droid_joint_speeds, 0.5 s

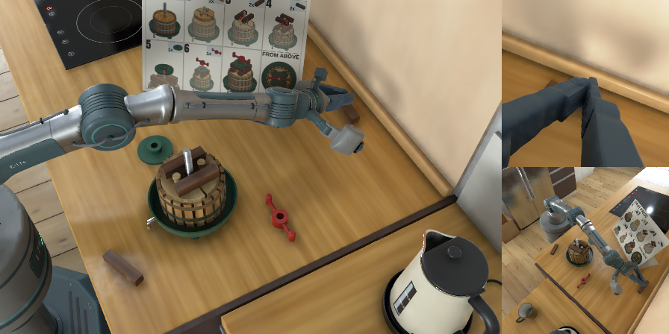R joints -1 68 40 61 21 112, 999 103 67, 83 34 -45, 37 -93 -1, 0. Torso joints 113. Base. Camera 520 -807 1166, 14 56 -81, 97 -24 1

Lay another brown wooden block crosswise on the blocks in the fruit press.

[-0.01, 0.14, -0.23, -0.05, 0.02, 0.07, 1.00, 0.000, 0.000, 0.000, 0.000]
